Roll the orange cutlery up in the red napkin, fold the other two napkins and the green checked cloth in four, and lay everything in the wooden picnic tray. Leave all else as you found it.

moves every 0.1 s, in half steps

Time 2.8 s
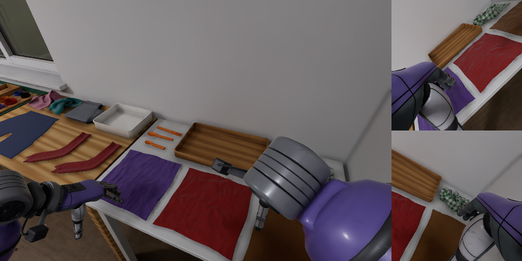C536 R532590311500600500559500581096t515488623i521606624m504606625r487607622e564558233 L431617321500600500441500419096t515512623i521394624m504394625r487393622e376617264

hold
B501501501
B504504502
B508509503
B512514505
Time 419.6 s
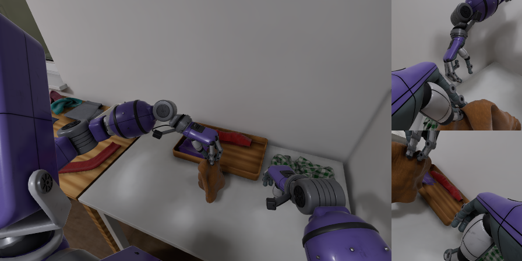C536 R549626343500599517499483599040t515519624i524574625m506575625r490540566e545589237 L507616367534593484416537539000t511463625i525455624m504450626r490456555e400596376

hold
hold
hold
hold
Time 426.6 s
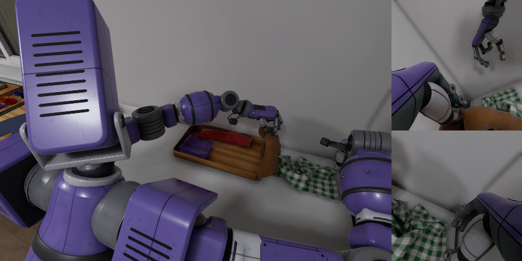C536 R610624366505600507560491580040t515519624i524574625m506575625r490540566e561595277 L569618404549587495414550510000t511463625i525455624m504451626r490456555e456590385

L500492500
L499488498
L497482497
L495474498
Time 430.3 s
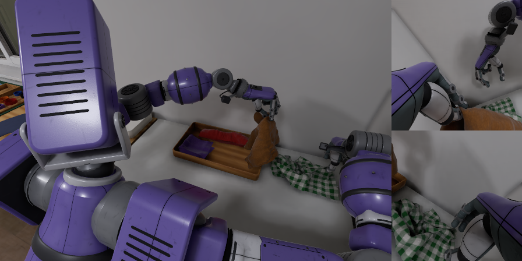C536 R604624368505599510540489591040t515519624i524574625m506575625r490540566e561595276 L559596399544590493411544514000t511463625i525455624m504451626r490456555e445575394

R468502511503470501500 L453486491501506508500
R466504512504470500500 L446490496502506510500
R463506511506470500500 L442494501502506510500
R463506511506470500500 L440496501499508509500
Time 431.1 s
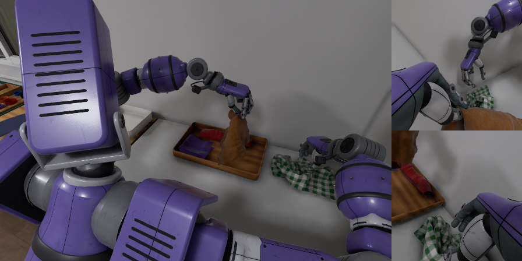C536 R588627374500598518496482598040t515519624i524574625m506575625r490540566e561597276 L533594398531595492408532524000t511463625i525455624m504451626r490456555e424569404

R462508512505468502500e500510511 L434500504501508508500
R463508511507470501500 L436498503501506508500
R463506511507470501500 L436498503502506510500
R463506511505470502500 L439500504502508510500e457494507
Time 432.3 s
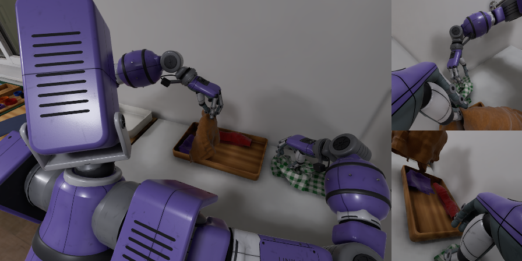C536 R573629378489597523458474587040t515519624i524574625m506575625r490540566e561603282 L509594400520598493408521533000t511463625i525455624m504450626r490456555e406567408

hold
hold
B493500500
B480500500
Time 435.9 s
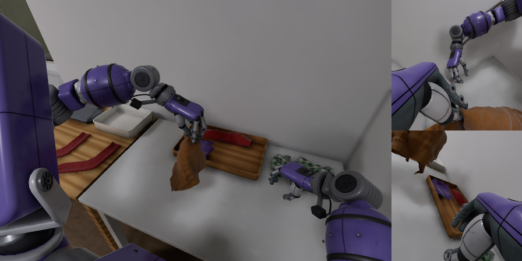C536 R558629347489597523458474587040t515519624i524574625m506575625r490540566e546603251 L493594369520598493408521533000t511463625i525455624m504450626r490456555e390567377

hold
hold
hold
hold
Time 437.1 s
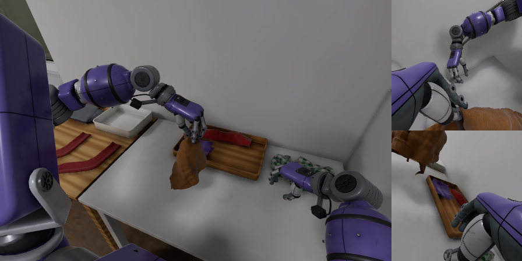C536 R558629347489597523458474587040t515519624i524574625m506575625r490540566e546603251 L493594369520598493408521533000t511463625i525455624m504450626r490456555e390567377

hold
hold
L498500494
R497500499500498500500 L495502489503500501500
R495500498500494500500 L489504479503502503500
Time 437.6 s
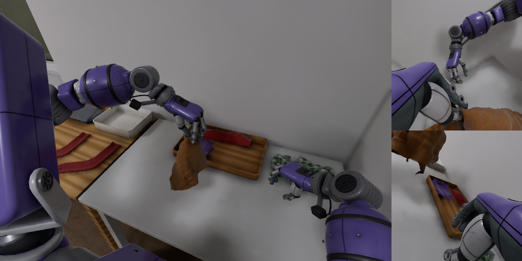C536 R558629347489597523458474587040t515519624i524574625m506575625r490540566e546603251 L493594368519598493408521533000t511463625i525455624m504450626r490456555e390567377

R493500499500492500500 L483506470505502502500
R490500498500490500500 L478508457506502504500
R488498496500488500500 L477508449507502506500
R487500495500486500500 L475510445509504505500e482472493
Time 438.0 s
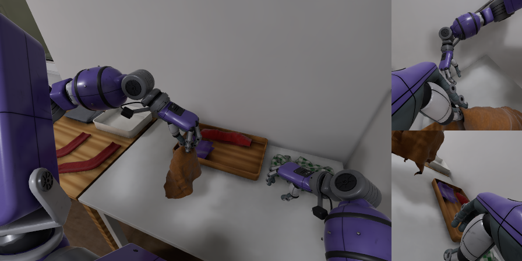C536 R556629347487597522451474583040t515519624i524574625m506575625r490540566e546604253 L488596359516599498408516535000t511463625i525455624m504450626r490456555e386564376

R487502495500486500500 L474514448509504505500
R487502495500486500500 L479518459507504506500
R486504493500484500500 L484524468505504507500
R485508489498482501500 L492532482505504507500
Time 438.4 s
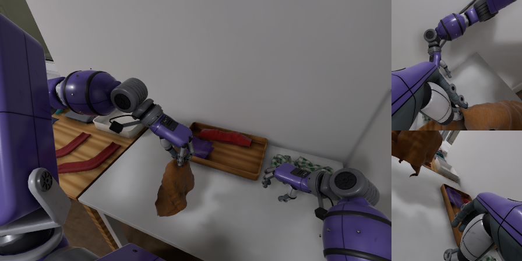C536 R553630345485597521442474577040t515519624i524574625m506575625r490540566e546605254 L483600350512599503408510538000t511463625i525455624m504450626r490456555e384560375

R482510488498480501500 L498538494503504507500
R482508488500480500500 L505546507500504506500
R485508489500482500500 L510550518500504504500
R487508490497484499500 L513554527500502504500e516526506
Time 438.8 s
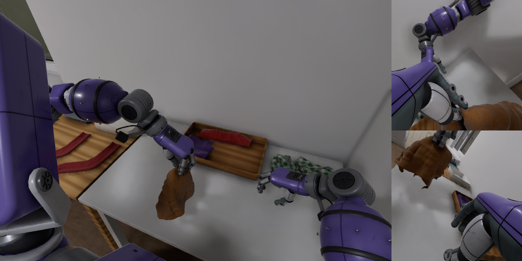C536 R549631343482597518432474568040t515519624i524574625m506575625r490540566e546606256 L484610351508600504409506541000t511463625i525455624m504450626r490456555e386565376

R490508491497486497500 L514556533498502505500e518526506
R490506491497488497500 L515556535497502503500
R490504491499488498500 L518558538497500503500
R491506493499488498500 L519560540495500504500
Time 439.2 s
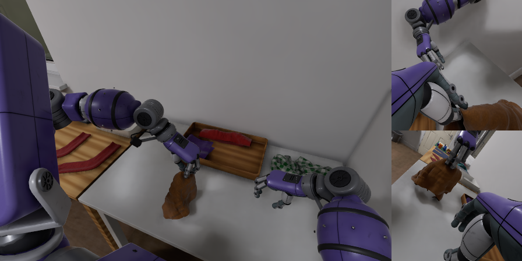C536 R546633341482597515425477561040t515519624i524574625m506575625r490540566e546607257 L487622358505600502409504542000t511463625i525455624m504450626r490456555e391572378

R491506493497488497500 L519560540495500504500
R489506494497488497500 L516558539497500503500
R487506495499490498500 L517556541499500503500
R486506493499490498500 L519552540e525532498
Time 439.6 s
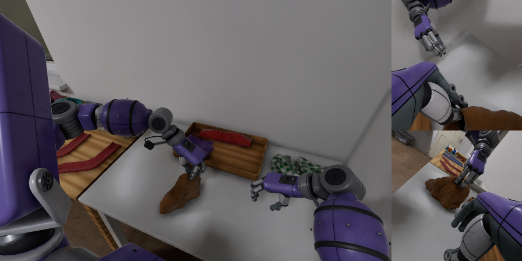C536 R544634339483598512420479556040t515519624i524574625m506575625r490540566e546607258 L490633366502600499409502542000t511463625i525455624m504450626r490456555e396582378

R486506493497490499500 L518550538501500502500e524528496
R487504495497492499500 L518548538e524528494
R485504495499492498500 L516548539
R484506494499490498500 L516548539
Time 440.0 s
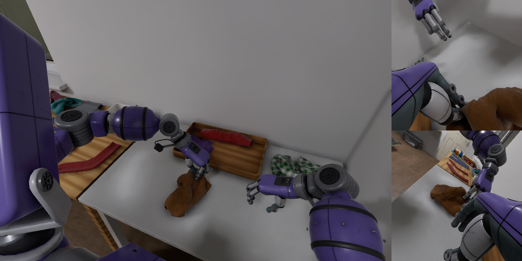C536 R541635338484598510415481550040t515519624i524574625m506575625r490540566e546608258 L495645375501600499409501542000t511463625i525455624m504450626r490456555e401589377

R485506495499490498500 L517544536
R488504496499494498500 L515536531
R490504498499494498500 L510530524
R495502498 L507522517
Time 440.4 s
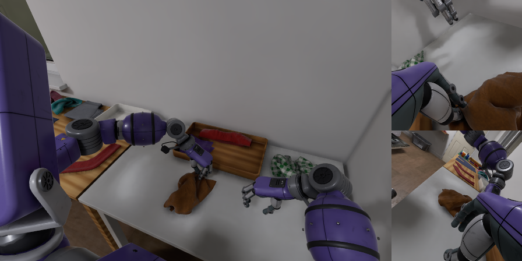C536 R538636337485598508412483545040t515519624i524574625m506575625r490540566e545608258 L498654382501600499409501542000t511463625i525455624m504450626r490456555e407595375

R497502499500498500500 L505512511
R497500499 L503506503
hold
L500500500
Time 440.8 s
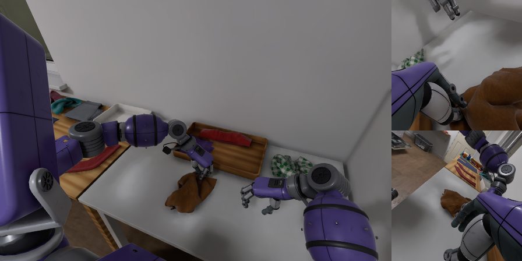C536 R538637337484598508412483544040t515519624i524574625m506575625r490540566e545608258 L499655383501600499409501542000t511463625i525455624m504450626r490456555e408597374

hold
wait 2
R500500500498502501500t500495500i500506500m500505500 L499494498500498500500
R500498500496504502500t500493500i500508500m500507500 L497486497
R499494503493508503500 L494474496499496498500
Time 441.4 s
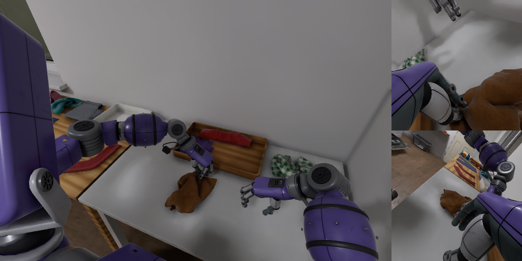C536 R538636337484598507413483546049t515515624i524579625m506579625r490540566e545608258 L498654383501600500409501541000t511463625i525455624m504450626r490456555e407596375

R498490505489512505500 L491464493498494496500e476476510
R498488505486516504500 L488450492498494494500e468468511
R498486505485518506500 L486440488497494493500e459466511
R498484505484520509500 L483434485497492493500e459466511
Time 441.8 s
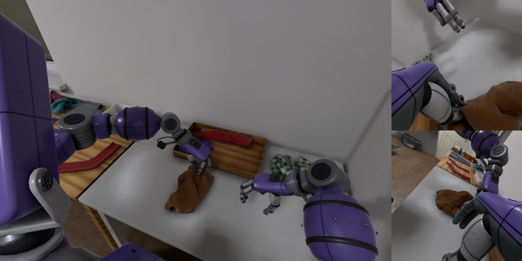C536 R537634337481598500419484557054t515512624i524582625m506582625r490540566e546607260 L496644381505600498407506537000t511463625i525455624m504450626r490456555e401590377

R497484508482522510500 L483434485497492493500e460466508
R497484508482522510500 L484432487496490491500e462468507
R497486508483522511500 L485434489497490493500e460468504
R495484509483524511500 L484432492497490493500e464468502
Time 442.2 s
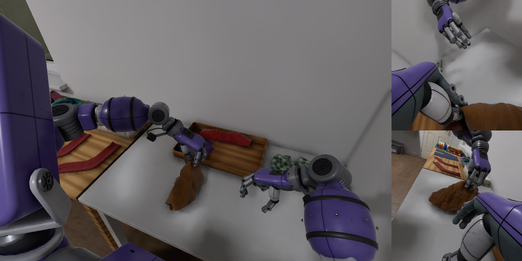C536 R536631338474596491429487569054t515512624i524582625m506582625r490540566e546607262 L493631379511599497405511531000t511463625i525455624m504450626r490456555e392582379

R494482511484524513500 L484432494496488491500e463464500
R492484512485522515500 L485434495495486489500
R490482513483524516500 L486432497497486488500
R488482514484524518500 L485432500498486490500
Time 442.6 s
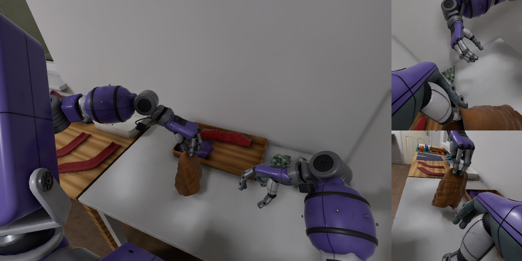C536 R534626341460590485446490584054t515512624i524582625m506582625r490540566e546606263 L490614377520598496404520520000t511463625i525455624m504450626r490456555e384575379

R489482515486524519500 L485432500498484490500
R489484515488524518500 L485434500497484488500e468462492
R489482515486524519500 L485432500497484488500
R488482514487524521500 L486432502500484489500
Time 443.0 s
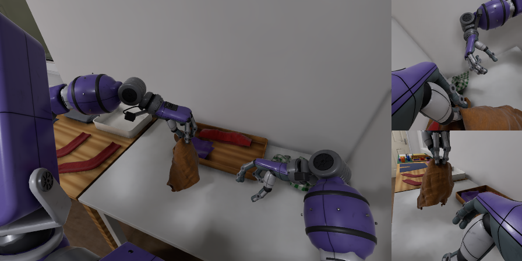C536 R531622344445582484463493593054t515512624i524582625m506582625r490540566e546606264 L487600377528596497404528508000t511463625i525455624m504450626r490456555e377568377

R487484516489524520500 L487434501500484489500
R486486519493524518500 L490436502500486489500
R485486521493524520500e501496487 L491436504500488489500
R483486522493524520500 L493436505501488491500
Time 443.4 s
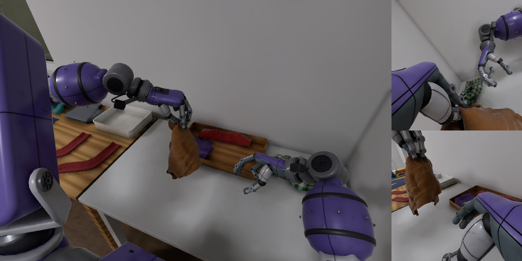C536 R528619348433573489479495598054t515512624i524582625m506582625r490540566e546606262 L485587378535594501406535499000t511463625i525455624m504451626r490456555e372562375

R482486525494524518500 L495438504501488491500e490468487
R481488527494524518500 L496440506501490491500e490470487
R480488526497524519500 L496440506501490491500e493474488
R482488525497522519500 L496440506501490493500e497474488
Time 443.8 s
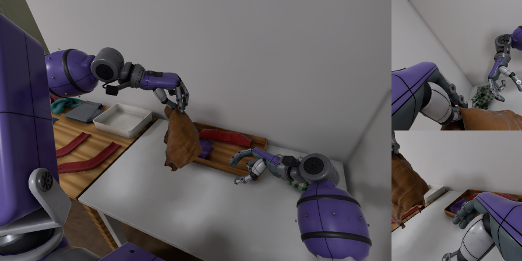C536 R523615355421561501499498600054t515512624i524582625m506582625r490540566e546606260 L484572379542591504410542490000t511463625i525455624m504451626r490456555e369556372

R484486524499522518500 L498442505501490493500e497476488
R484490520500520515500 L498452505501492493500
R487492516498516512500 L497462503500494496500
R492494512499510509500 L499474503501496497500e503500501
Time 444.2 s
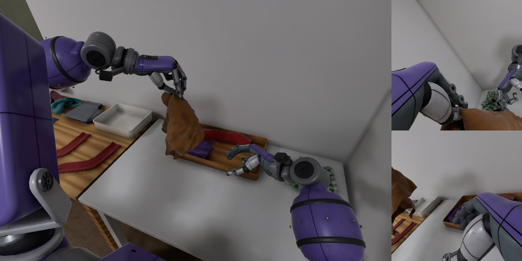C536 R520613359416553511513500599054t515512624i524582625m506582625r490540566e546607258 L483562380545589507412546486000t511463625i525455624m504451626r490456555e369552370

R494498507500506506500 L501486502501496497500e504508505
R497500503 L501494502
hold
hold
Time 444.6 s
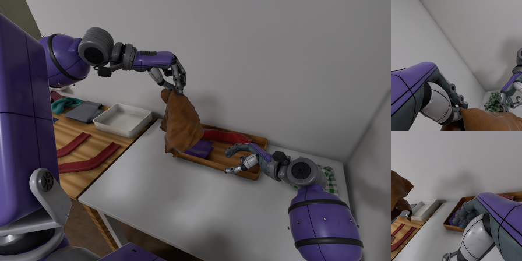C536 R519612361414550514517500599054t515512624i524582625m506582625r490540566e546607258 L483559381546588509413547484000t511463625i525455624m504451626r490456555e370553371

hold
hold
hold
hold
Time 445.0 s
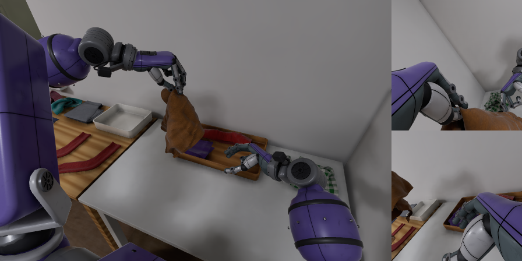C536 R519612361414550514516500599054t515512624i524582625m506582625r490540566e546607258 L483559381546588509413547484000t511463625i525455624m504451626r490456555e370553371

hold
hold
hold
hold
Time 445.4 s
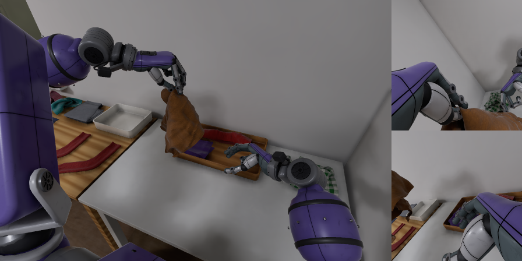C536 R519612361414550514516500599054t515512624i524582625m506582625r490540566e546607258 L483559381546588509413547484000t511463625i525455624m504451626r490456555e370553371

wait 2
R497500499
R495498498
R489498494500498500500
R482496493500496500500
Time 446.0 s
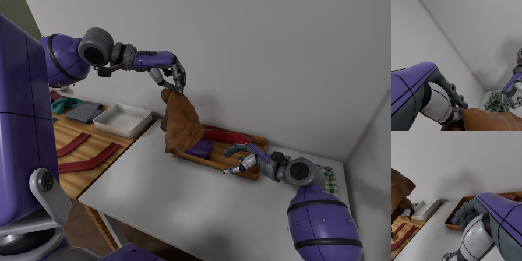C536 R517612360414550513515500599054t515512624i524582625m506582625r490540566e546607257 L483559381546588509413547484000t511463625i525455624m504451626r490456555e370553371

R476494490501494502500
R473494487502494504500
R470494486501494502500
R471494488501494502500
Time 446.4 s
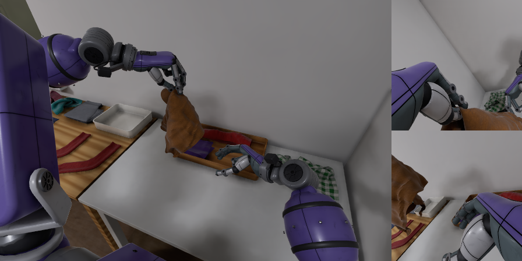C536 R512611357413548510512500599054t515512624i524582625m506582625r490540566e546606256 L483559381546588509413547484000t511463625i525455624m504451626r490456555e370553371

R476496489499494503500
R481496491499496503500
R487496495
R490498498501498502500
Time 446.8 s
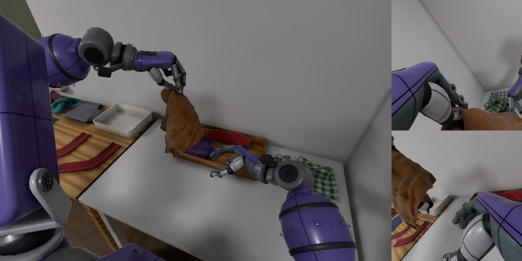C536 R507609355412547508509500600054t515512624i524582625m506582625r490540566e546606255 L483559381546588509413547484000t511463625i525455624m504451626r490456555e370553371

hold
hold
hold
R498502501501500502500t500503500i500499500m500499500
R494502502500502506500t500509500i500496500m500496500r500500499
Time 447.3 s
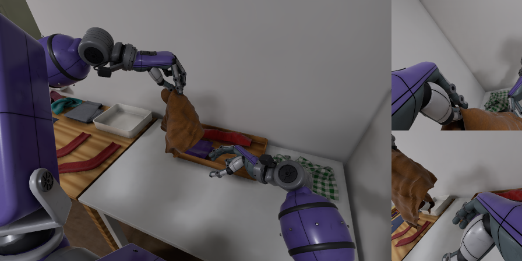C536 R507609355412546507508500600054t515513624i524582625m506582625r490540566e546607255 L483559381546588509413547484000t511463625i525455624m504451626r490456555e370553371

R490500506501504513500t500503500i500499500m500499500r500500501
R487498510501506519500t500499500i500499500m500499500
R480500510502506525500r500500501
R477500512503508527500
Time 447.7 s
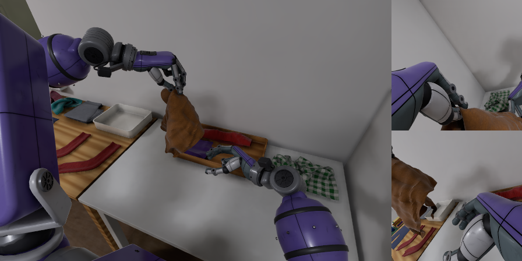C536 R504609357407534511512500599049t515515624i524580625m506580625r490540567e545610255 L483559381546588509413547484000t511463625i525455624m504451626r490456555e370553371

R473500513505508526500
R473500513503506523500
R472500510502504516500
R473498507503502512500e497508503
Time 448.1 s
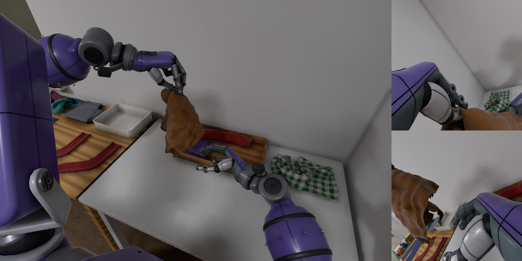C536 R498608360403518516516500599050t515515624i524580625m506579625r490540567e543615255 L483559381546588509413547484000t511463625i525455624m504451626r490456555e370553371

R474498505501500508500
R474498505500500506500
R474498506
R474500505502500504500
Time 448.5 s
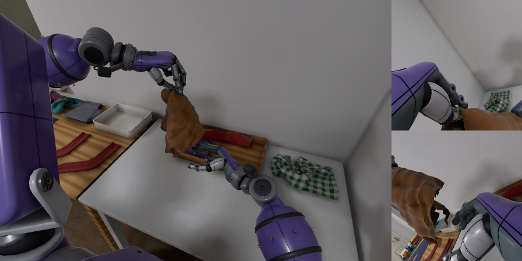C536 R492608361402513516516500599050t515515624i524580625m506579625r490540567e543616256 L483559381546588509413547484000t511463625i525455624m504451626r490456555e370553371

R474500505500500504500
R476500504500500504500
R480498504502500504500
R484500502
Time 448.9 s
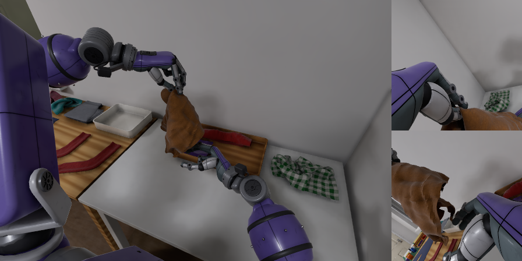C536 R487607362402510516516500599050t515515624i524580625m506579625r490540567e542618258 L483559381546588509413547484000t511463625i525455624m504451626r490456555e370553371

R488500503501500502500
R493500503
R496500502
hold
